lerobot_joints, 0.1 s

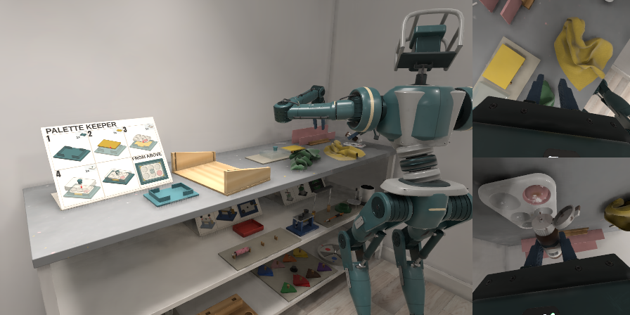R joints 54 14 -44 66 60 -54 -22, 668 -24 59, 50 59 -63, -77 64 -1, 30. L joints 75 68 -63 119 87 -83 14, 446 255 166, 31 -22 -93, -58 -81 0, 30. Torso joints 331. Base. Camera -1149 775 447, 96 -4 -27, -4 -100 0
{"right_j1.pos": 54.4, "right_j2.pos": 14.5, "right_j3.pos": -44.2, "right_j4.pos": 66.3, "right_j5.pos": 60.4, "right_j6.pos": -54.0, "right_j7.pos": -22.5, "right_grip.pos": 28, "left_j1.pos": 75.4, "left_j2.pos": 68.0, "left_j3.pos": -62.5, "left_j4.pos": 119.0, "left_j5.pos": 86.6, "left_j6.pos": -83.4, "left_j7.pos": 14.1, "left_grip.pos": 27, "t1.pos": 330.7, "forward.pos": 0.0, "left.pos": 0.0, "turn_left.pos": 0.0}

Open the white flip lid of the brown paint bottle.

{"right_j1.pos": 54.4, "right_j2.pos": 14.5, "right_j3.pos": -44.2, "right_j4.pos": 66.4, "right_j5.pos": 60.4, "right_j6.pos": -54.0, "right_j7.pos": -22.4, "right_grip.pos": 24, "left_j1.pos": 75.4, "left_j2.pos": 68.0, "left_j3.pos": -62.5, "left_j4.pos": 119.0, "left_j5.pos": 86.5, "left_j6.pos": -83.4, "left_j7.pos": 14.1, "left_grip.pos": 27, "t1.pos": 330.7, "forward.pos": -0.1, "left.pos": 0.0, "turn_left.pos": 0.0}
